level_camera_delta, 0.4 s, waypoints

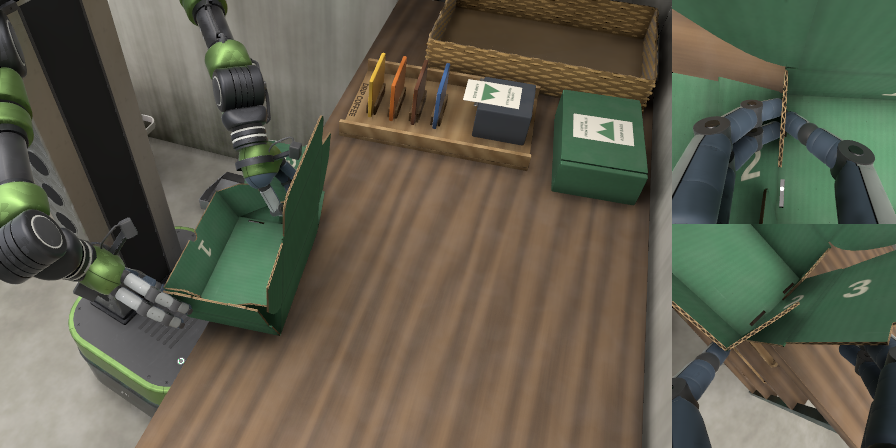R -256 782 547, 76 65 -4, 41 -53 -74, 98, tips 0 -58 146, 12 57 147, -12 57 147. L -75 813 772, 50 86 -14, -27 0 -96, 0, tips 0 6 144, 12 -8 146, -12 -7 146. Base. Camera 1687, 0 74 67, 100 0 0

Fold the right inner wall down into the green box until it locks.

R512493514482478486448t500528500i500478501m500479501 L499503501501500501500t500479488i500518491m500523486 B500500500
